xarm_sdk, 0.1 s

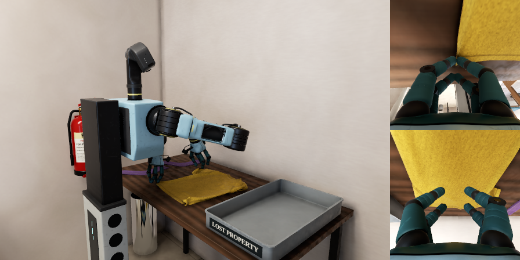R 397 -44 134, 31 0 -95, 0 100 0, 34, tips 18 -25 131, 19 25 131, -19 25 131, -19 -25 131. L 214 130 36, -21 -10 -97, 2 -100 10, 0, tips 18 10 131, 19 -5 132, -19 -5 131, -19 5 131. Base. Camera -483 -1045 562, 63 75 -18, 77 -64 0
right.set_servo_cartesian([397.0, -44.5, 133.6, -179.9, 18.2, -179.7])
right.set_gripper_position(257)
right.move_thumb(18.2, -25.4, 130.7)
right.move_index(18.6, 24.6, 130.8)
right.move_middle(-18.6, 25.4, 131.0)
right.move_ring(-18.6, -24.7, 130.7)
left.set_servo_cartesian([214.1, 130.1, 35.8, 174.4, 12.0, 0.1])
left.set_gripper_position(0)
left.move_thumb(18.4, 10.1, 131.1)
left.move_index(18.6, -4.8, 132.3)
left.move_middle(-18.6, -5.2, 131.2)
left.move_ring(-18.6, 4.8, 131.4)
base.move(0.0, 0.0, 0.0)

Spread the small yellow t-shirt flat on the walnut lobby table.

right.set_servo_cartesian([397.0, -44.3, 133.6, -179.8, 18.2, -179.7])
right.set_gripper_position(256)
right.move_index(18.6, 25.0, 130.8)
right.move_middle(-18.6, 26.1, 131.0)
right.move_ring(-18.6, -25.5, 131.1)
left.set_servo_cartesian([213.8, 112.2, 36.5, 174.2, 12.0, 0.0])
left.move_thumb(18.5, -6.9, 122.9)
left.move_index(18.6, 21.6, 115.9)
left.move_middle(-18.6, 17.9, 116.9)
left.move_ring(-18.6, -18.4, 117.1)
base.move(0.0, 12.7, 0.0)
